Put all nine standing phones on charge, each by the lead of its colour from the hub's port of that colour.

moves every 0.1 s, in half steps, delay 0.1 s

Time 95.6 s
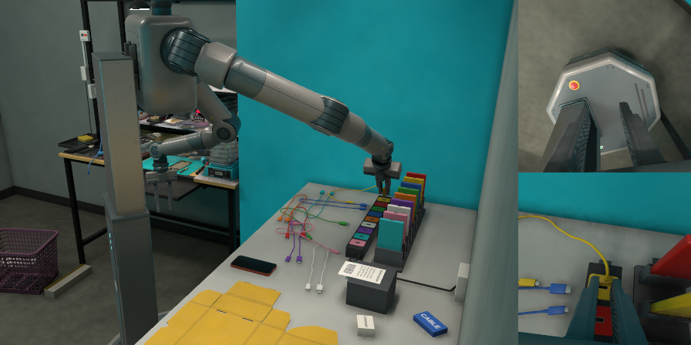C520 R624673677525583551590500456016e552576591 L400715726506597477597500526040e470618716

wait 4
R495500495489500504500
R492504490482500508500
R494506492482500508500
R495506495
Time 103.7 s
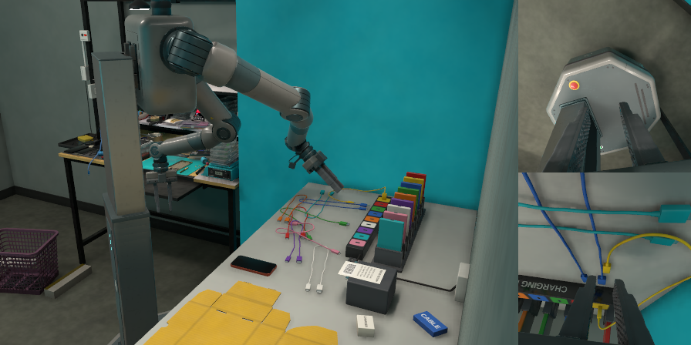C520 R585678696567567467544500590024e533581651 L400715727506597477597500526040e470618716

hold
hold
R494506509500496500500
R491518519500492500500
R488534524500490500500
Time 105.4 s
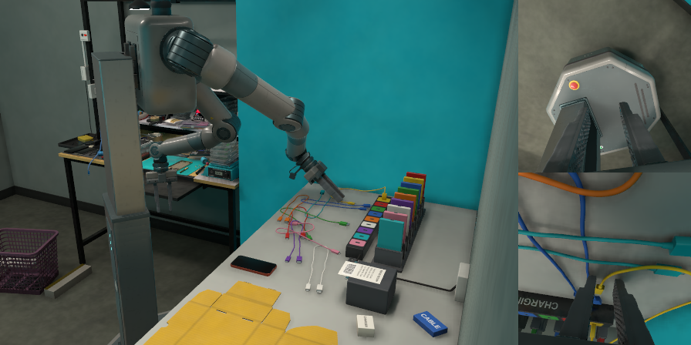C520 R587688695568567471539501592024e528589650 L400715726506597477597500526040e470618716

R533498483
R533498483502498499500
R528498484
R519498490
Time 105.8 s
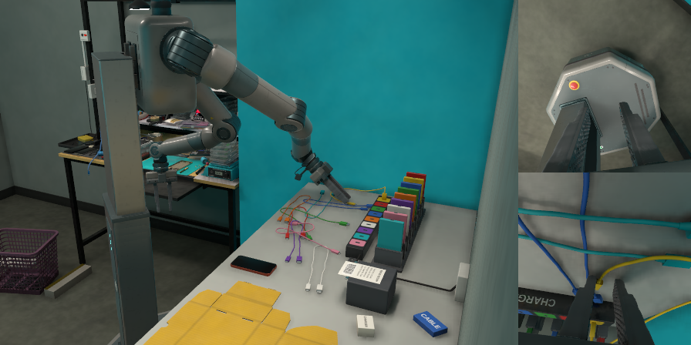C520 R593688693569567472538500593024e529589648 L400715727506597477597500526040e470618716

hold
hold
hold
R496498493500504500500
R493498488500508500500
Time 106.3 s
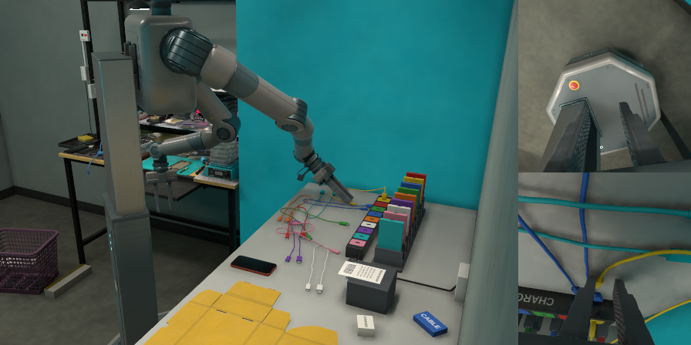C520 R595688692569567472538500593024e530589647 L400715727506597477597500526040e470618716

R491498486500510500500
R491498486500512500500
R497498487500512500500
R505498489500512500500
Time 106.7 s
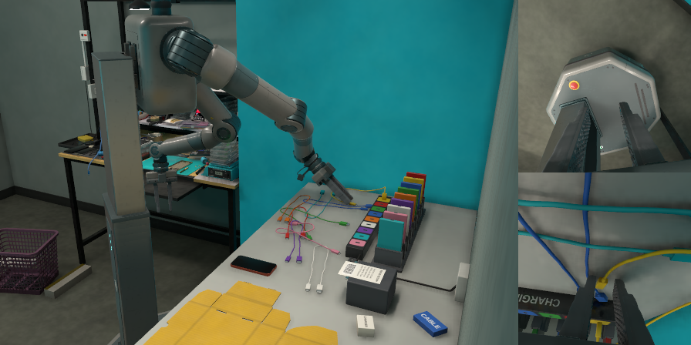C520 R594688690568567469542500591024e529589648 L400715727506597477597500526040e470618716

R511498488500512500500
R513498487500512500500
hold
R503496495
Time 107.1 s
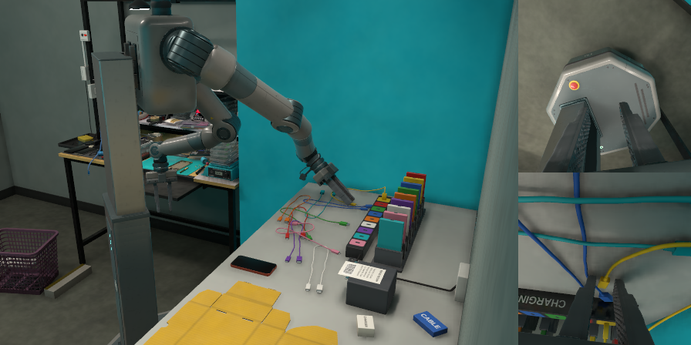C520 R596689689565567464549500587024e526591651 L400715727506597477597500526040e470618716

hold
hold
hold
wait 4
R499496498500500500476
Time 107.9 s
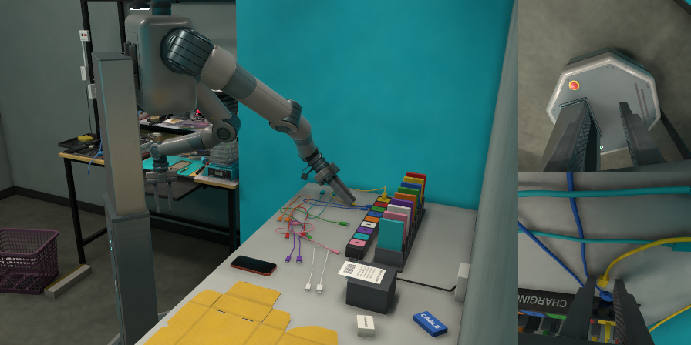C520 R596688688564567463550500587024e525591652 L400715727506597477597500526040e470618716

hold
hold
R497496497
hold
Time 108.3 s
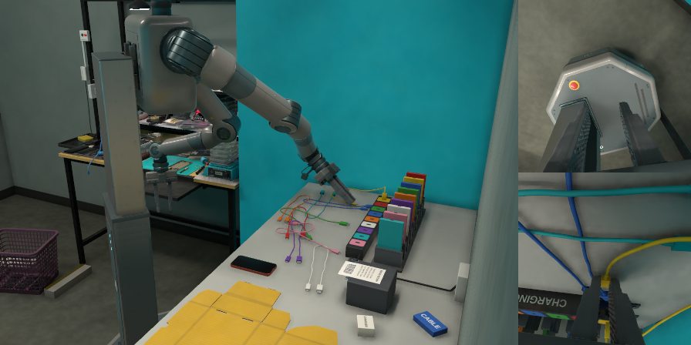C520 R596688688564567463550500587012e525591652 L400715727506597477597500526040e470618716

hold
hold
R499472496
R499442496502502500500
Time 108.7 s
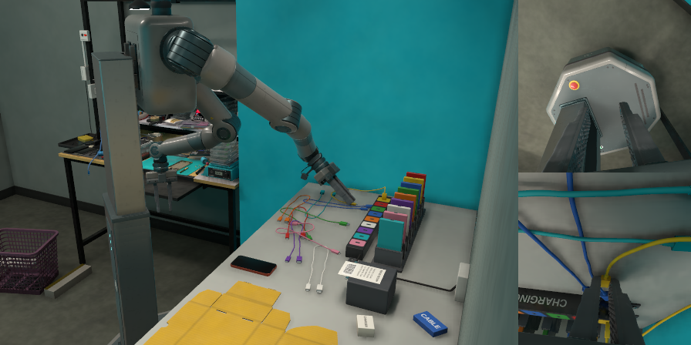C520 R596688688564567463550500587012e525591652 L400715727506597477597500526040e470618716

R497404485506512510500e586422451
R492382471514524520500e600402435
R488374454525542535500
R484378445535556543500
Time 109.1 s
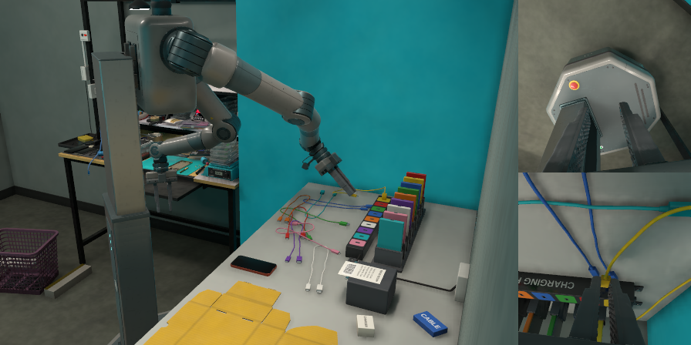C520 R596676687560570462554499584012e538580644 L400715727506597477597500526040e470618716

R481388440544564548500
R483396442551566545500
R488404446556568540500
R497408452560568535500e538466349
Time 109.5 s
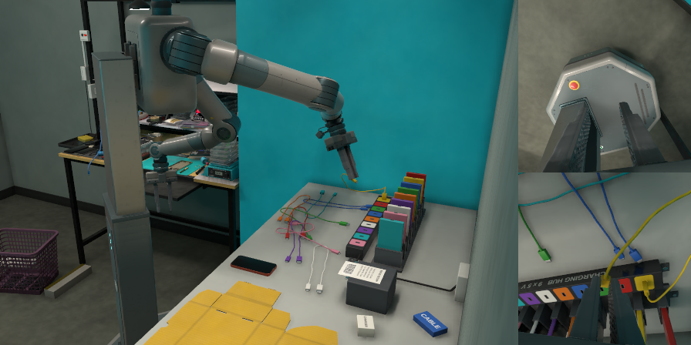C520 R594657678528590466579499561012e552566624 L400715727506597477597500526040e470618716

R514412460565568530500e526474348
R532414469566566524500
R566424483570566517500
R591438497572566509500
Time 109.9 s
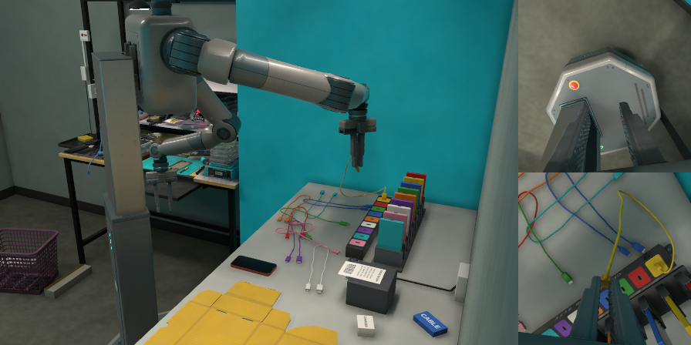C520 R595642671502600495597499526012e558561597 L400715726506597477597500526040e470618716

R597458509572564501500
R585474514571564494500
R564492515571564486500
R552506508568562481500e452566398
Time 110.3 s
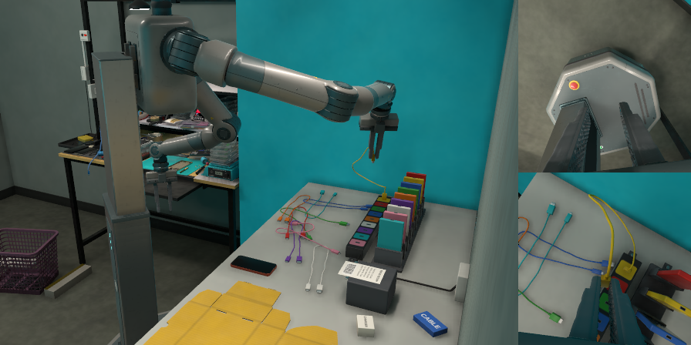C520 R610634671505594535599500487012e555565580 L400715726506597477597500526040e470618716

R569526486554548482500
R597542464534530488500
R620544446516516492500
R625534443
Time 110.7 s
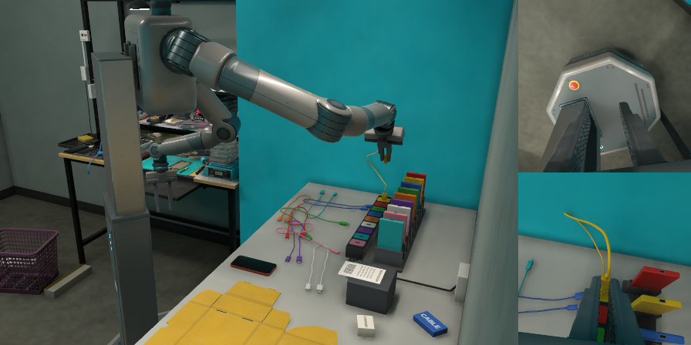C520 R623638669526577559591500459012e549574567 L400715726506597478597500526040e470618716

R607520449
R577510461
R542502477
R517498490
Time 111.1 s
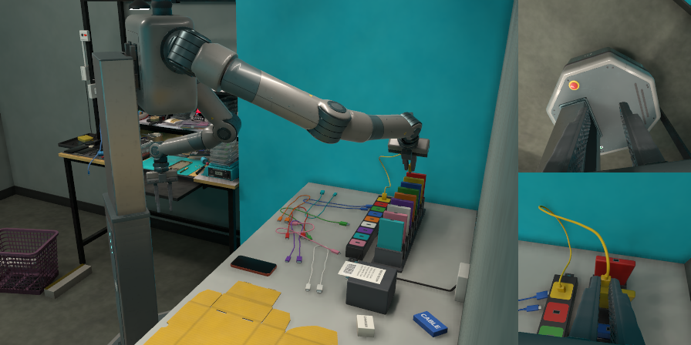C520 R642643661529574560590500456012e550576576 L400715726506597477597500526040e470618716

hold
R498498500500500500500
hold
R496498501
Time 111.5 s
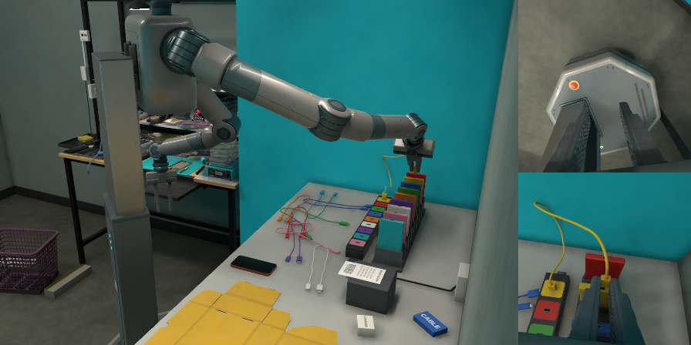C520 R645643659530575560590500456012e551576578 L400715726506597477597500526040e470618716

hold
hold
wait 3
R495496503
R495496505
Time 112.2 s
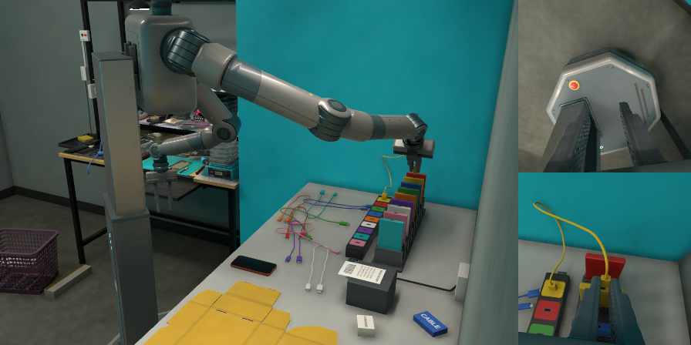C520 R645643659529575560590500456012e551576578 L400715726506597477597500526040e470618716

hold
hold
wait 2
R496502499
R496508499
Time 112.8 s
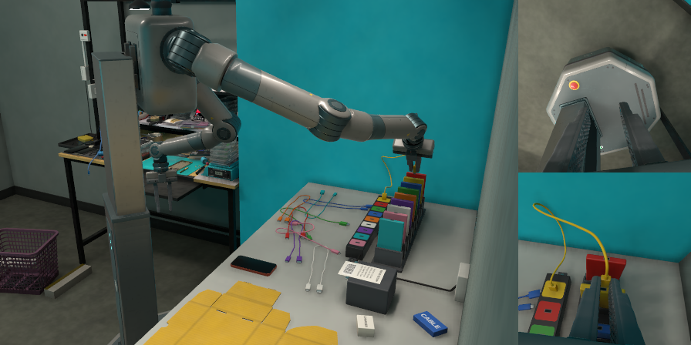C520 R644643660529575560590500456012e551576579 L400715726506597477597500526040e470618716

R496514499
R496516499
R496518501
R496520501
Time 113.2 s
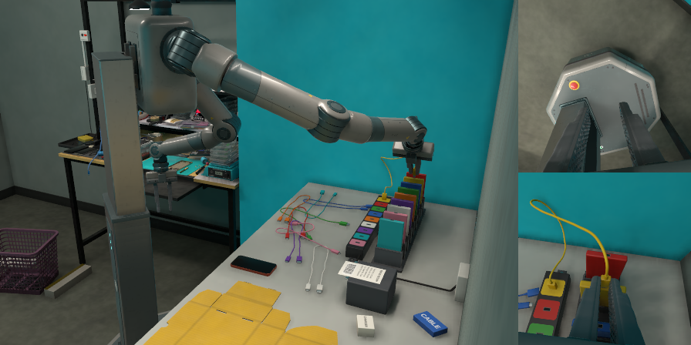C520 R644646659529575560590500456012e551577579 L400715726506597477597500526040e470618716

R496522501
R494528499
R495530497
R493530496
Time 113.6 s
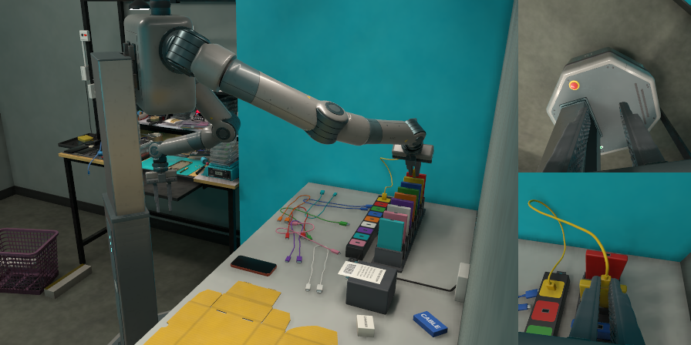C520 R644647660531573561590500456012e550579581 L400715726506597477597500526040e470618716

hold
R493528496
hold
hold
R492510498
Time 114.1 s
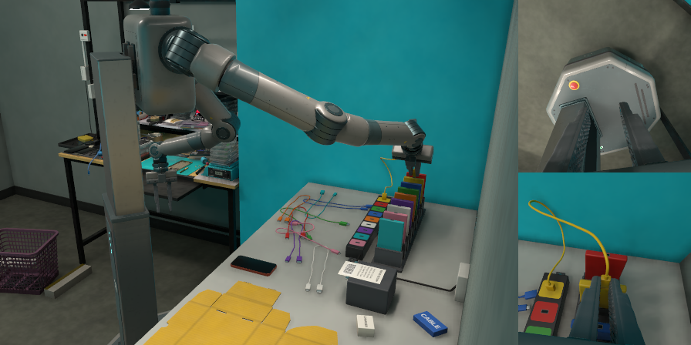C520 R644647660531572562590499456012e550579581 L400715726506597477597500526040e470618716

R492496498
R492488498
R494484501
hold
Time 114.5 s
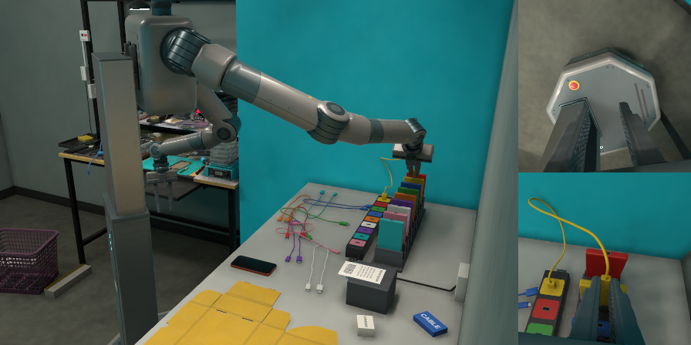C520 R644647659529575560590500456012e550578580 L400715726506597477597500526040e470618716

hold
hold
hold
hold
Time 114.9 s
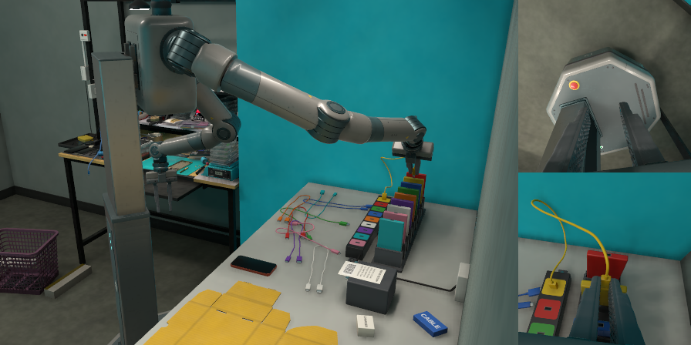C520 R644645659529575560590500456012e550578579 L400715726506597477597500526040e470618716

hold
hold
hold
hold
hold
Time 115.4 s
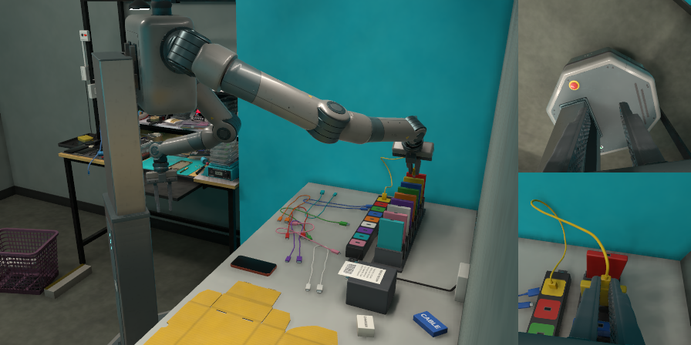C520 R644645659529575560590500456012e550578579 L400715726506597477597500526040e470618716

hold
hold
R498504501
R500506502
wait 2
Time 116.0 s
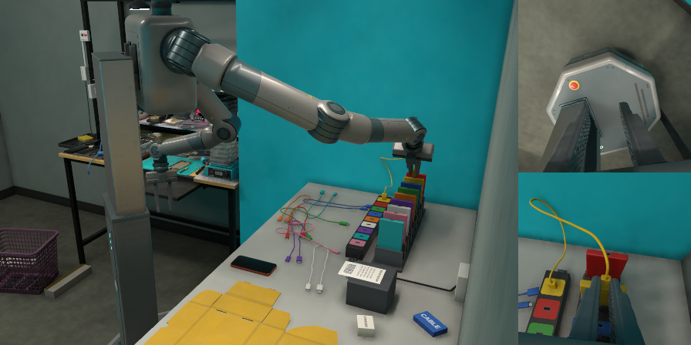C520 R644646659529575560590500456012e550578580 L400715726506597477597500526040e470618716

R496504499
R496512499
R496520499
R494528499
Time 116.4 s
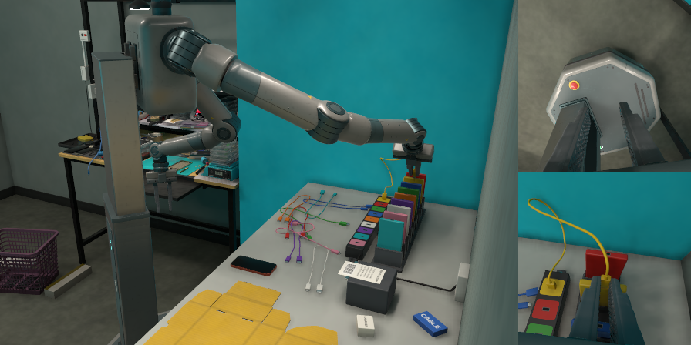C520 R644647660530574560590500456012e550578580 L400715726506597477597500526040e470618716

R495532497
R493532496
R493530496
R493528496
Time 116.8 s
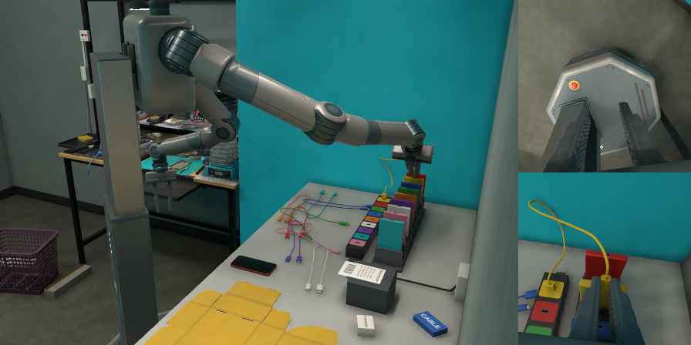C520 R644647659531572562590499456012e550580581 L400715726506597477597500526040e470618716

hold
hold
R493526496
R493510496
R493496496
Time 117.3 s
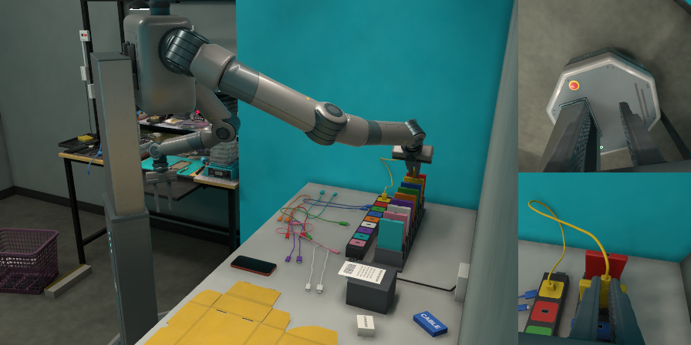C520 R644647659531572562590499456012e550580581 L400715726506597477597500526040e470618716

R494488499
R496486501
R496484501
hold
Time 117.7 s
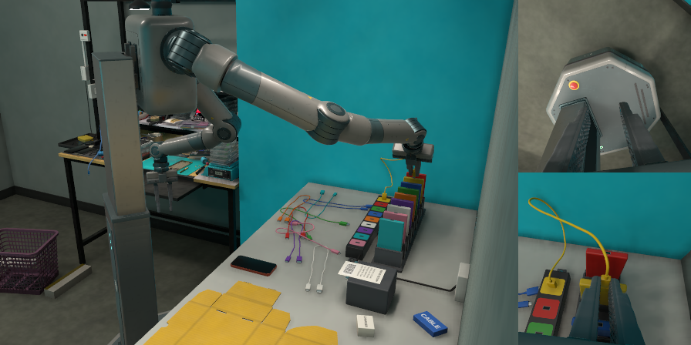C520 R644646659529575560590500456012e550578580 L400715726506597477597500526040e470618716

hold
R496496501
hold
hold
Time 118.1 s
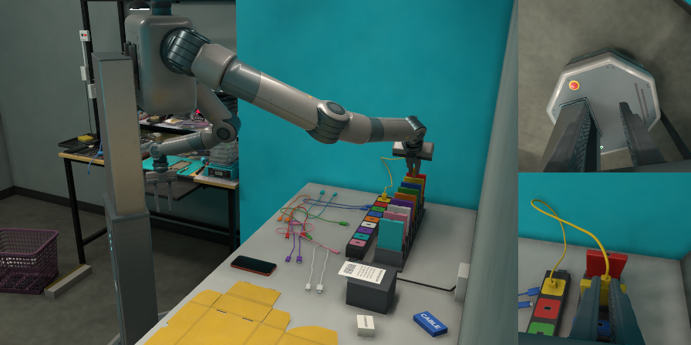C520 R644645659529575560590500456012e550578579 L400715726506597477597500526040e470618716

hold
hold
R495492503509500496500
R497490503516500492500
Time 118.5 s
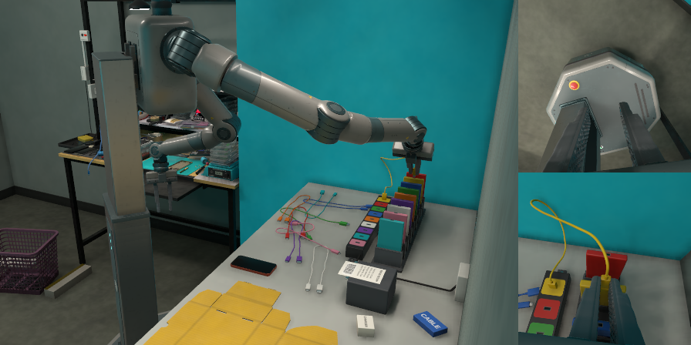C520 R644645659529575560590500456012e550578579 L400715726506597477597500526040e470618716

R497490503
R498492501510500494500
R498494500
hold
